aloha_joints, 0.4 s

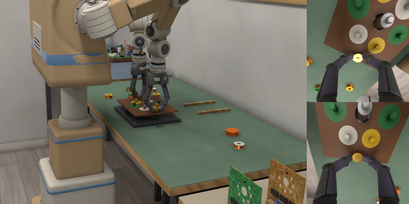R joints 113 -6 -133 111 -40 7 -163, 303 -92 62, 0 0 -100, 100 8 0, 19, tips 0 -19 145, 0 16 145. L joints 111 -3 -131 113 -44 4 -128, 304 96 62, 1 -1 -100, -84 -54 0, 16, tips 0 17 145, 0 -16 145. Torso joints 559. Base. Camera -310 -1436 543, 39 87 -30, 92 -40 3
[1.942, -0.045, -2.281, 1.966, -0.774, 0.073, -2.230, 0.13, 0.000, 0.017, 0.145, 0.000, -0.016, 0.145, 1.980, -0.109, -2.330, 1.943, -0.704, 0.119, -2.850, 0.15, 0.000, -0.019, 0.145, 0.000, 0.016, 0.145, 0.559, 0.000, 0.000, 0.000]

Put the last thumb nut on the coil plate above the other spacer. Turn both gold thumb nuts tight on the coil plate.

[1.944, -0.040, -2.281, 1.976, -0.776, 0.072, -2.225, 0.01, 0.000, -0.013, 0.129, 0.000, 0.023, 0.121, 1.961, -0.095, -2.302, 1.939, -0.741, 0.114, -2.652, 0.00, 0.000, 0.003, 0.135, 0.000, -0.015, 0.129, 0.559, 0.000, 0.000, 0.000]
